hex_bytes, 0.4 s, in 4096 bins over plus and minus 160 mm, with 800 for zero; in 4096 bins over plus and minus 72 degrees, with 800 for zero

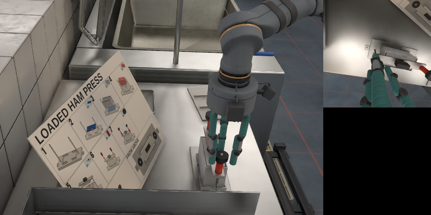R 169 559 679, 2 100 1, -85 1 52, 40. Base. Camera 706, 3 54 84, 100 -5 0

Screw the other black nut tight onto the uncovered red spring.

80280E8027D77FB2B9C7E800800800
